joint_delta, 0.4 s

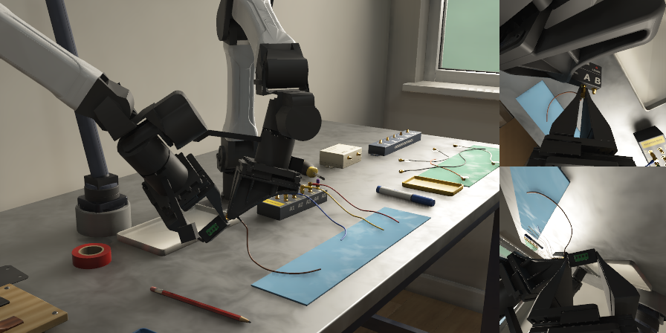R joints 49 -3 129 21 61 -97, 275 14 70, -6 68 -73, -45 -67 -59, 45. L joints 32 5 114 56 74 82, 270 66 81, -7 -29 -96, -76 63 -14, 7. Camera 920 -606 417, -65 71 -27, 74 67 0

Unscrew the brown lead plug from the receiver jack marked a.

R500500500500500500490 L501566425612501610515
